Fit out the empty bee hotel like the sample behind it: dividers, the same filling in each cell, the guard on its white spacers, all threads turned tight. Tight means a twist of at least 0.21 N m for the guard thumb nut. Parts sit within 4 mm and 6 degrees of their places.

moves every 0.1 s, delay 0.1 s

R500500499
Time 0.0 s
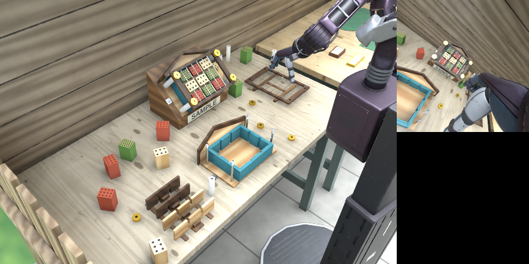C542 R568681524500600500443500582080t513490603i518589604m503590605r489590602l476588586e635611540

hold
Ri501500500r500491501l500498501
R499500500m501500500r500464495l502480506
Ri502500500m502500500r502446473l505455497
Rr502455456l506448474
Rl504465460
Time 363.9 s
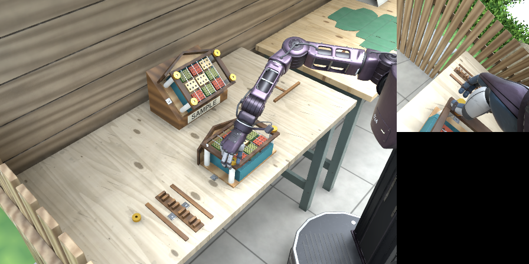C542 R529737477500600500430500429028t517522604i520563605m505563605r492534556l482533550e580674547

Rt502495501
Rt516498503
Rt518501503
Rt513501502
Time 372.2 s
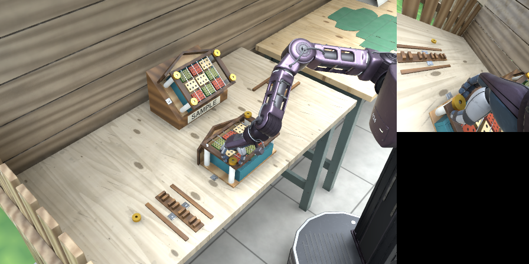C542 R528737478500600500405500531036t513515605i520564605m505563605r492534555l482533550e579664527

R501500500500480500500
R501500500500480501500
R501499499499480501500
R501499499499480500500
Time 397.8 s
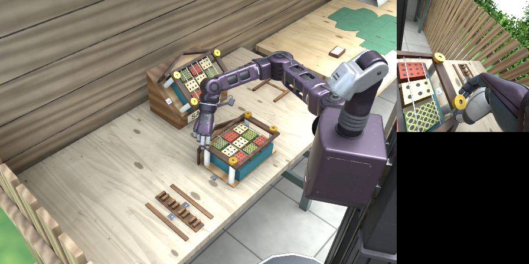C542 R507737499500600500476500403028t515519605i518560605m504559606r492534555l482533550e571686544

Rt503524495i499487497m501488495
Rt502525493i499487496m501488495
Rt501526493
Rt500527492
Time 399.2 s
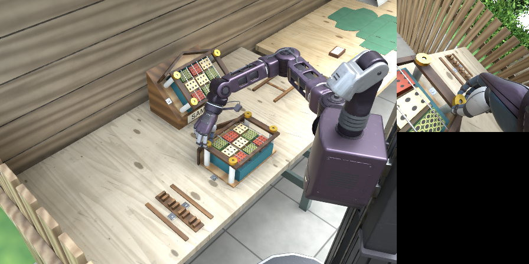C542 R507737499501600501439501421020t515523607i520557605m502555604r492534555l482533550e577684546

R500499498499527501500
R500499498499525501500
R500499498500523501500
R500500498500523501500
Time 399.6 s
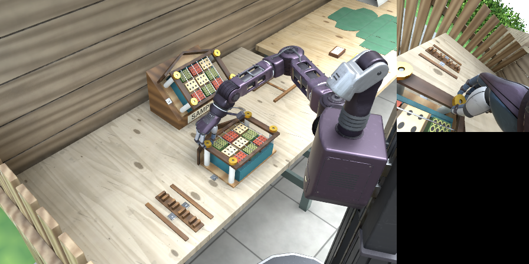C542 R507737499501600500417501444020t515523607i520556605m502554604r492534555l482533550e581683547

R500500498500523501500
R500499499500523500500
R500499499500523500500
R500500499500523500500
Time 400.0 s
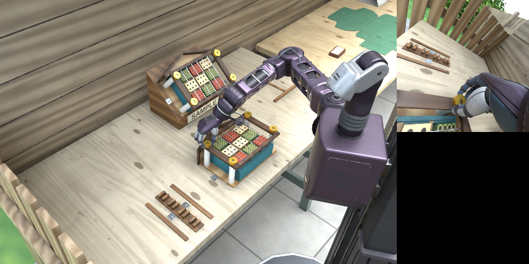C542 R507737499501600500404501473020t515523607i520557605m502555604r492534555l482533550e581684547

R500500499501523501500
R500499499501523501500
R499499499500523500500e487501496
R499500499500524500500
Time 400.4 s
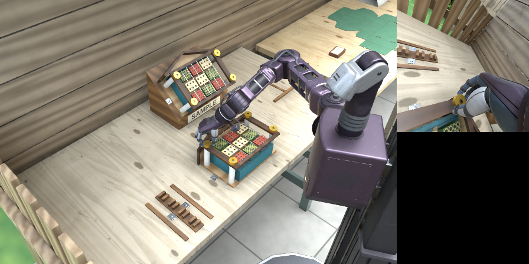C542 R507737499500600500400500503020t513523607i520557605m502555604r492534555l482533550e577686546

R500500499501524500500e481495494
R500500499501522501500e481490494
R500499500501514500500
hold
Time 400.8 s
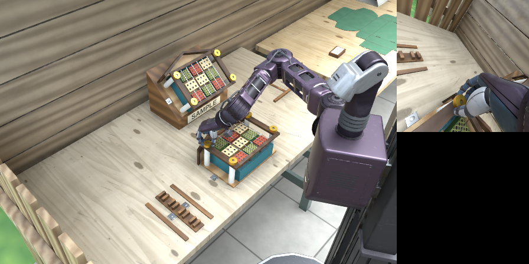C542 R507737498500600500407500537020t510523606i520556605m502556604r492534555l482533550e570684544

R500500500500502500500
hold
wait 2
R500498500t505513498i499494499m501494498
Rt500501500i500500501m500499500e500495500
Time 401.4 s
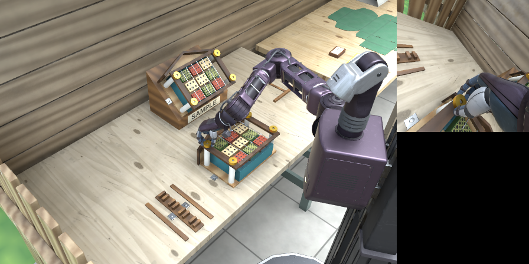C542 R507737498500600500408500539020t509523606i520556605m502556604r492534555l482533550e569683543

Rt500498500i500502500m500502500
R500500499t500496499i500504499m499504500e499493500
Rt501487498i500511499m500512500e499493500
R500498498t502486498i500513500m501513501
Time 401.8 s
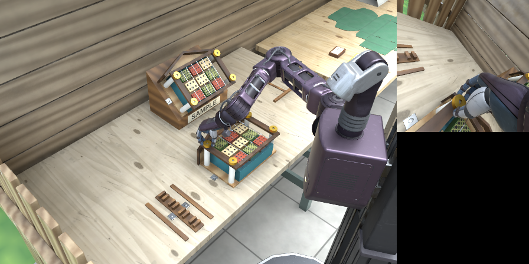C542 R507737499500600500408500539025t510520606i520558605m502557604r492534555l482533550e569681543

R500498498t502492498i500507500m502507500
Rt502500499i499499500m503500500
hold
Rt501503500
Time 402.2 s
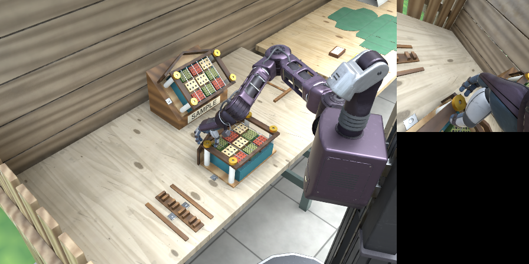C542 R507737499500600500408500540045t512510604i520568605m504567605r492534555l482533550e568680543

Ri500499500
R500500499500498500500t501504500i500498500m500499500
R500500499500496500500t501514498i500493499m500494499r500500498l500500499e503496502
R501500499500492500500t500506500i500497500m500498500r500499500l500501500e506495503
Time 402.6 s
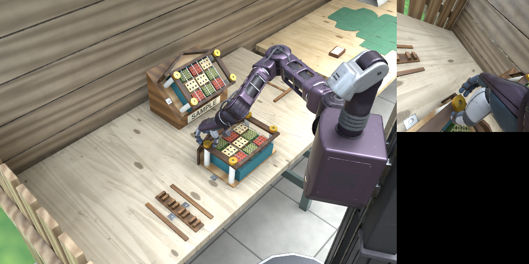C542 R507737499500600500408500539040t513513604i520565605m505566605r492534555l482533550e569680543

R501499499500488500500t501515497i499492499m500492499r500500498l500500498
R500499499500484500500t500495501i500503501m500502501r500500501l500500501
R500500500500481500500t499493501
R500500500500480500500t499491501
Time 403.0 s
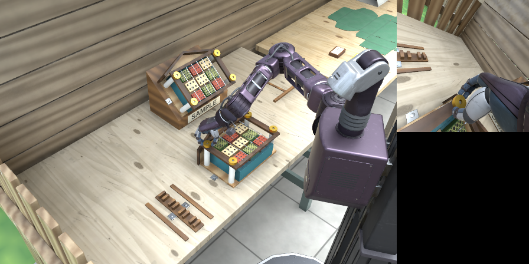C542 R507737498500600500402500521028t513520604i519561605m505561605r492534554l482533549e572679544

R500500499500480500500t499495500
R500499499500480500500t500499500
R500500499500480500500t500501500
R501500499500480500500
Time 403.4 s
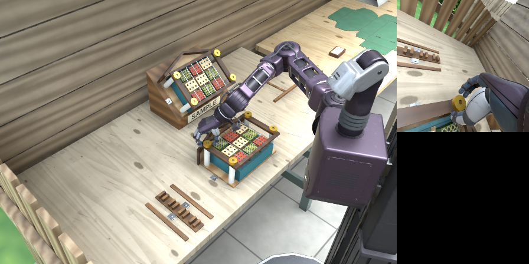C542 R507737499501600500400501493038t512513605i520564606m505564605r492534555l482533550e577678546

R501500499500480500500
R500500499500480500500t500501500
R500500499500480500500e503494500
R500500499500480500500
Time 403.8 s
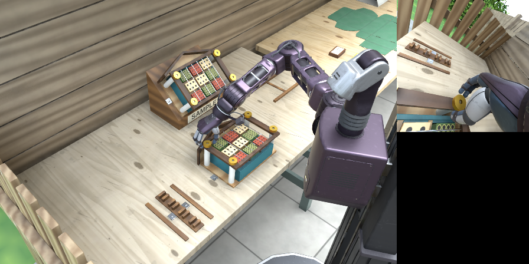C542 R507737499501600501405501469037t513514605i520564606m505564605r492534555l482533550e579677547

R500499499500479500500
R500499499500480500500
R500500499500480500500
R500501499500480500500
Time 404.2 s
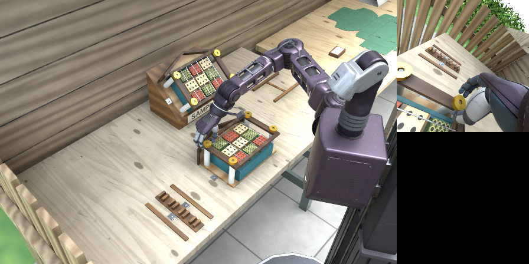C542 R507737499500600500418501442036t513515605i520564606m505564605r492534555l482533550e579676547

R500500499500479500500
R500500499500479500500
R500500499500479500500
R501500499500479500500e491502497
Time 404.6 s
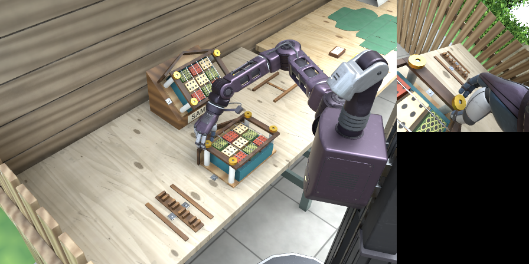C542 R507737499500600500435501424036t513515605i520564606m505564605r492534555l482533550e577677546

R501499499500479501500
R500500498500480501500
R500500498500481500500
R500500499500485500500
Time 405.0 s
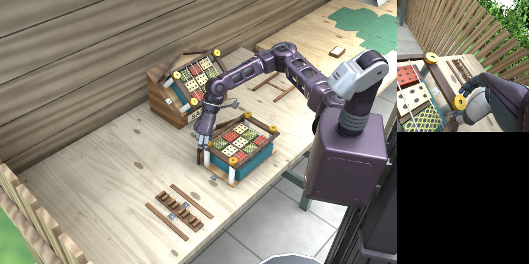C542 R507737499500600500462500408036t513515605i520564606m505564605r492534555l482533550e573678545

R500499499500489500500
R501500499500494500500
R501500499500496500500
hold
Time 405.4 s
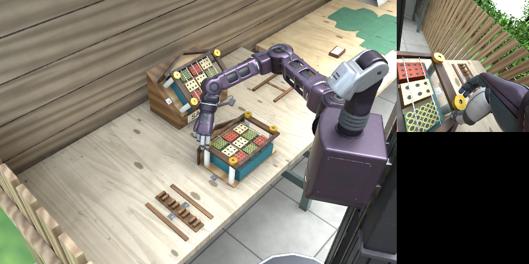C542 R507737499500600500474500403036t513515605i520564606m505564605r492534555l482533550e570679544

hold
hold
Rt504513500i498493501m498493501
Rt504519499i499488498m498489497
Rt504519499i499487498m499488497
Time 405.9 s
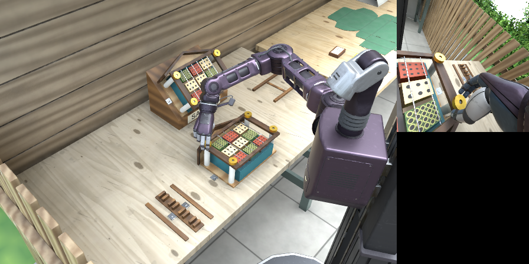C542 R507737499500600500476499403029t514520605i519561606m504561606r492534555l482533550e570679544

Rt503522496i499487497m500488496
Rt504526493i499487496m500489495
Rt503526493m500488494
Rt503527492
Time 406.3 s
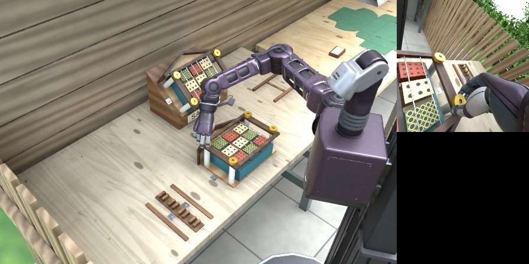C542 R506737499500600500476500403021t515522607i519557606m503554604r492534555l482533550e570679544

Rm501490495
Rt504526492m501491496
R501500498500500500500t505526492
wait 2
R501499498500512500500
R501499498500523500500
R501500498500530500500
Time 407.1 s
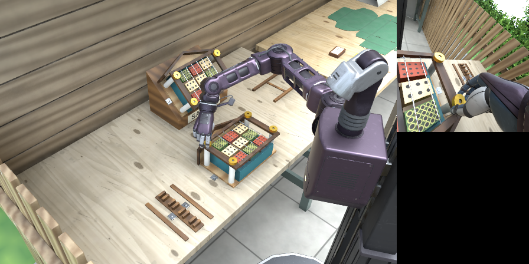C542 R506737499500600500472500404020t515522607i519557605m502553603r492534555l482533550e571679544

R501500498500531500500e517490505
R501500498499532500500
R500500498499532501500
R500500498499529501500
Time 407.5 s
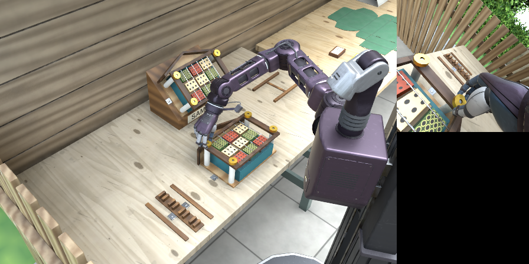C542 R507737499501600501436501423020t511522606i520556605m502555603r492534555l482533550e577676546

R500499499499526501500
R499500499499524500500
R499500499500524500500
R499500499500524500500
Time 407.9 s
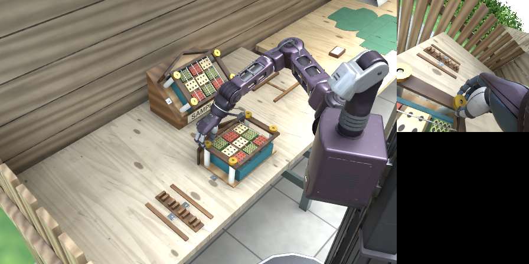C542 R507737499500600500413500450020t507523606i520555605m502556604r492534555l482533550e579675547

R500499499500523500500
R500499499500518500500t520524493
R499500499500513501500
R499500500500510501500e499498500
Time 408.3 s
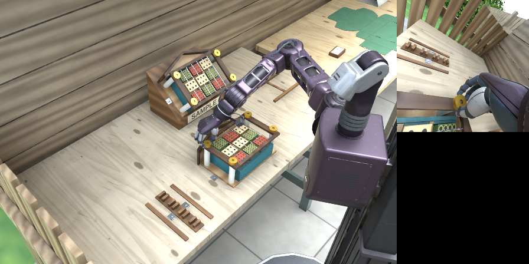C542 R507737498500600500403500477019t509523606i521555605m502556604r492534555l482533550e579676547

R499500500500509500500
R499499500500509499500t512525493
R499499501500509500500t511525493
R500500499500499500500
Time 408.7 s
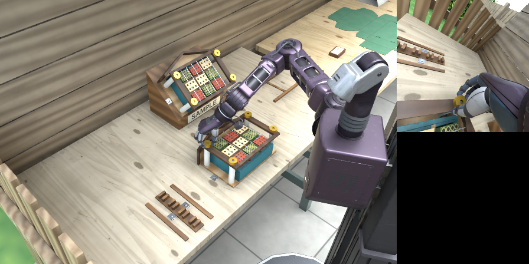C542 R507737498500600500401500488020t512522607i521554605m502556604r492534555l482533550e577676546

hold
hold
hold
hold
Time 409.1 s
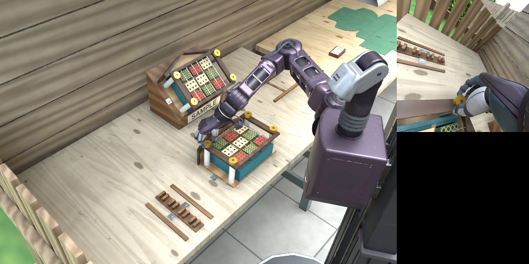C542 R507737498500600500401500486020t512523607i521555605m501556604r492534555l482533550e578676546

R499500500500506500500
R499500500500511500500
R500500500500513500500
R500500500500513500500
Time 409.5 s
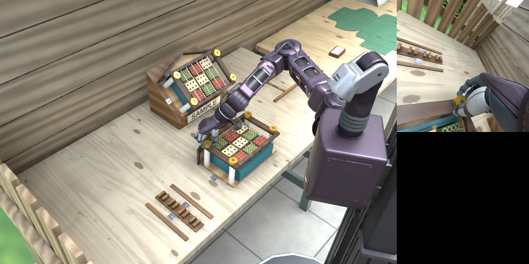C542 R507737498500600500400500494020t511523607i521554605m502556604r492534555l482533550e577676546

R499500500500509501500
hold
hold
hold
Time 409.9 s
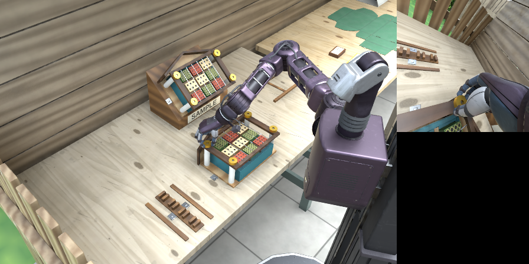C542 R507737498500600500400500503020t510523607i521554605m502557604r492534555l482533550e576677546

R500499501t506513498i498495499m501494498
R500498501t501500500i500500501m500499500
R500497501t500498500i500502500m500502500
R500495501t501496500i500504500m499504500
R500487500t502487498i500510499m500511500
R500476498t503481497i499520499m501519501
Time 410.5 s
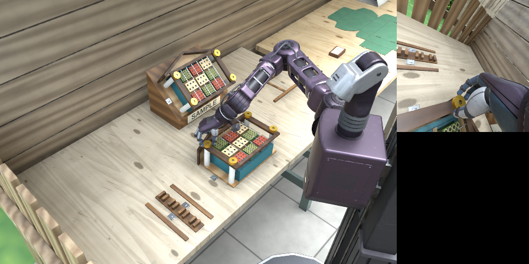C542 R507736499499600500400499504027t510519607i521558605m501560604r492534555l482533550e576677546

R500462494500498499500t502487498i499517500m503513501
R499453489500497499500t502495499i499506500m503504500e499477497
R498447485500496500500t501502500m503497500e497471495
R497446481501496500500e493471493
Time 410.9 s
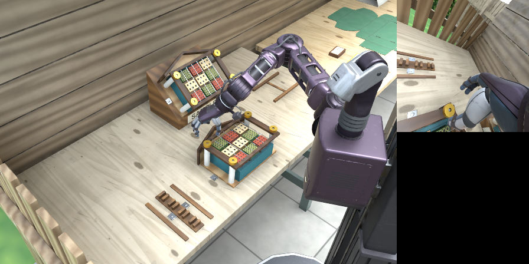C542 R507723497500600500400500502057t512505605i520575605m504574605r492534555l482533550e576671545

R497446479500496500500i500498500e491473491
R497451478500496499500
R498468482500496500500
R498487487
